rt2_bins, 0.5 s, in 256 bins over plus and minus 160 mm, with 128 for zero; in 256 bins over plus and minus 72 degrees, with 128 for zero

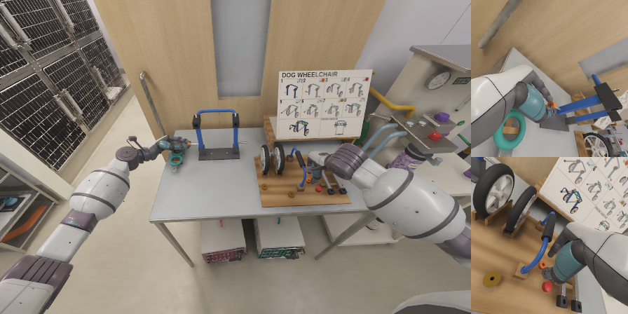R 562 -355 932, 0 -9 -100, 99 -11 1, 17, tips 21 32 153, 23 84 155, 9 54 93. L 759 205 957, -2 -99 -11, -97 -1 25, 4, tips 22 -42 153, 25 -76 155, 9 -56 79. Head -3 47. Camera 125 -4 1536, 68 -3 -73, -5 -100 0

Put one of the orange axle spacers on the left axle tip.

0 128 128 128 128 128 128 219 128 128 128 128 128 128 128 128 128 128 119 128 128 128 128 255 128 128 128 128 128 128 128 128 128 128 128
